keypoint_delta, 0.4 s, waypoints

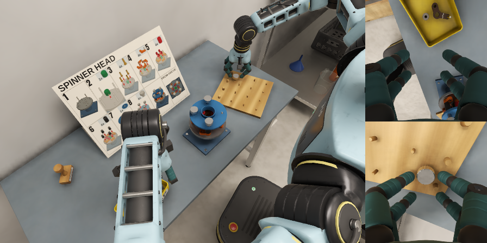R 199 697 730, 2 100 8, -99 0 16, 32, tips 18 -24 131, 19 24 131, -19 23 131, -19 -24 131. L -90 564 224, 0 100 0, -50 0 86, 46, tips 19 31 131, 19 -31 131, -19 -32 131, -19 31 131. Base. Camera 739, -4 82 56, 100 5 0

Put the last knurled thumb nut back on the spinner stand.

R500502500491500501509500498t500504500i500495500m500495500r500505500 L500500500503500496498500504t500500500i500500500m500500500r500500500 B500500500
